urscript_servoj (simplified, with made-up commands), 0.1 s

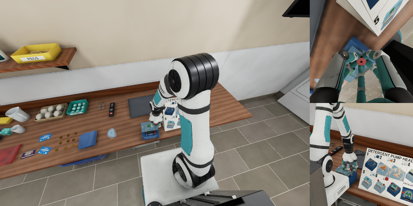R joints -11 20 134 -1 26 -152, 426 72 125, 1 0 -100, -96 28 -1, 19, tips 0 -18 146, 18 -6 146, 10 14 146, -11 14 145, -17 -6 146. Torso joints 766. Base. Camera 17 170 881, 63 -14 -76, -21 -98 0
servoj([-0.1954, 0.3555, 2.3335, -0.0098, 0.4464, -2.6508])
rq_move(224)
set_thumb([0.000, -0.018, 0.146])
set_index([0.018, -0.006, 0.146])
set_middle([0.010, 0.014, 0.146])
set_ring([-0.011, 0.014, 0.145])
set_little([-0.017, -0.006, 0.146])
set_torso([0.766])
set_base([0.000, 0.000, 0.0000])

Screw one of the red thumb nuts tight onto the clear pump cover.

servoj([-0.1914, 0.3608, 2.3354, -0.0044, 0.4394, -2.6587])
rq_move(248)
set_thumb([0.000, -0.011, 0.142])
set_index([0.007, -0.002, 0.140])
set_middle([0.004, 0.004, 0.140])
set_ring([-0.005, 0.006, 0.141])
set_little([-0.006, -0.003, 0.140])
set_base([0.000, 0.000, -0.0002])
